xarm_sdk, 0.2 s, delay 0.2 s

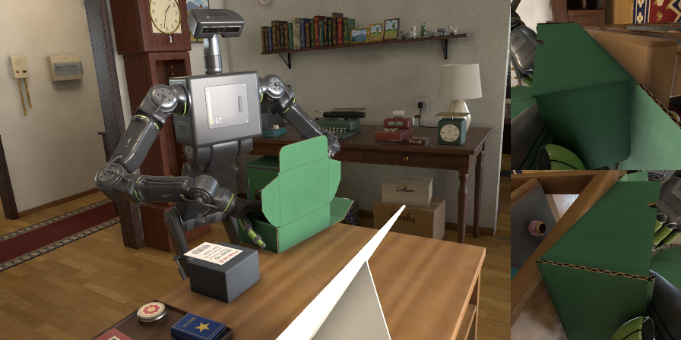R 512 -138 24, 73 13 -67, -21 98 -4, 21, tips 10 11 125, 19 47 121, 5 47 119, -12 45 115, -25 51 105. L 468 64 24, 78 6 -62, -9 100 -2, 0, tips 15 -38 123, 21 -50 125, 4 -50 124, -13 -48 122, -28 -48 109. Base. Camera 1386 -717 490, -82 52 -25, 55 83 -7
right.set_servo_cartesian([511.6, -137.7, 23.7, -176.4, 48.1, -164.9])
right.set_gripper_position(183)
right.move_thumb(10.4, 11.3, 124.7)
right.move_index(18.8, 47.2, 121.1)
right.move_middle(5.4, 46.8, 119.1)
right.move_ring(-12.2, 45.5, 115.3)
right.move_little(-25.0, 50.8, 105.4)
left.set_servo_cartesian([468.3, 63.6, 23.8, -178.3, 51.7, -173.3])
left.set_gripper_position(0)
left.move_thumb(14.9, -37.8, 123.4)
left.move_index(21.0, -50.1, 125.1)
left.move_middle(4.2, -49.8, 123.9)
left.move_ring(-12.8, -48.1, 121.8)
left.move_little(-27.7, -48.2, 108.9)
base.move(0.0, 0.0, 0.0)

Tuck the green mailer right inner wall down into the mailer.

right.set_servo_cartesian([513.0, -141.8, 16.2, -173.6, 49.2, -163.1])
right.set_gripper_position(191)
right.move_thumb(10.3, 10.9, 124.2)
right.move_index(21.0, 47.8, 119.0)
right.move_middle(6.7, 48.5, 118.2)
right.move_ring(-13.2, 46.5, 114.3)
right.move_little(-24.8, 50.9, 105.4)
left.set_servo_cartesian([468.4, 65.9, 14.3, -178.7, 52.3, -174.0])
left.set_gripper_position(2)
left.move_thumb(17.0, -64.8, 111.4)
left.move_index(18.2, -26.2, 111.3)
left.move_middle(4.7, -46.1, 121.7)
left.move_ring(-11.6, -46.9, 121.0)
left.move_little(-27.0, -47.4, 108.5)
